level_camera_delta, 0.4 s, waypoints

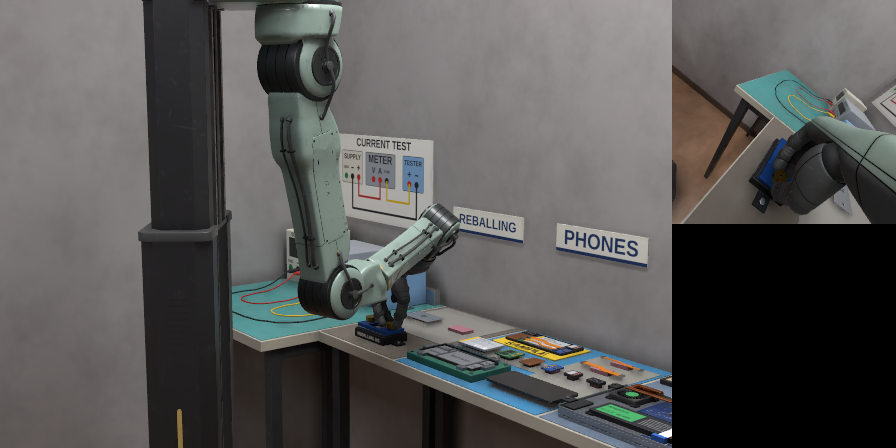R 118 529 1990, -1 100 2, -61 -2 79, 15, tips 19 37 148, 31 72 150, 8 71 149, -14 48 74. Base. Camera 578, 0 16 99, 100 1 0

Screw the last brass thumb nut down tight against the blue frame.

R500500499500518500485t503518494i498490497m500492496r500501495 B500500500
